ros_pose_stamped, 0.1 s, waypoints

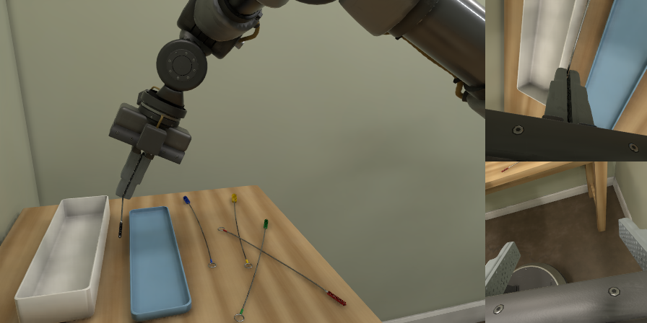R 453 -24 232, -2 82 -57, 100 0 -5, 110. L 376 762 131, 1 46 -89, -1 -89 -46, 2. Camera -212 743 349, 92 -26 -30, -28 -96 0
right_pose: {position: {x: 0.4534, y: -0.0240, z: 0.2323}, orientation: {x: -0.635, y: -0.617, z: -0.315, w: 0.343}}
right_gripper: {position: 0.1100}
left_pose: {position: {x: 0.3759, y: 0.7624, z: 0.1307}, orientation: {x: -0.972, y: 0.008, z: -0.003, w: 0.235}}
left_gripper: {position: 0.0015}

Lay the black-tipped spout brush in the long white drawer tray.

right_pose: {position: {x: 0.4535, y: -0.0241, z: 0.2322}, orientation: {x: -0.635, y: -0.617, z: -0.315, w: 0.343}}
left_pose: {position: {x: 0.3908, y: 0.8518, z: 0.1207}, orientation: {x: -0.955, y: 0.012, z: -0.003, w: 0.296}}
left_gripper: {position: 0.0047}
